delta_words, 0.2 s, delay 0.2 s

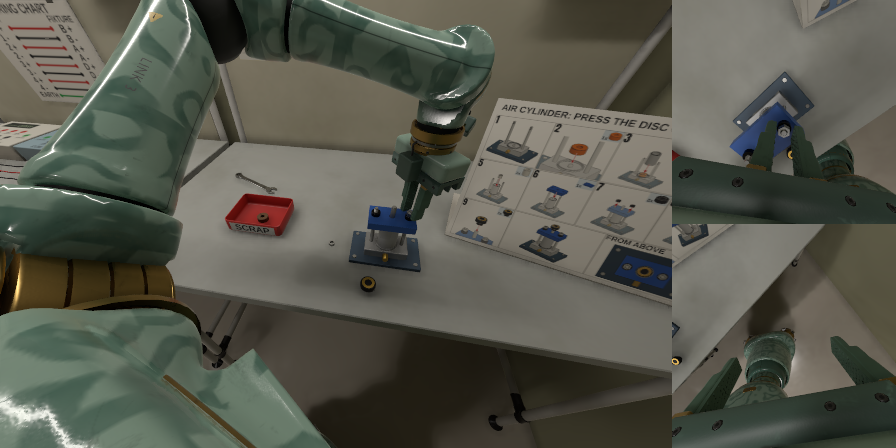R 398 132 23, 0 100 0, 75 0 -67, 110. L 140 266 317, 0 100 0, 42 0 -91, 20. Base. Head 42 44. Camera 395, 0 69 72, 100 0 0

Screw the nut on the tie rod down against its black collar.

R right 0 L right 0 ccw 12 B500500500
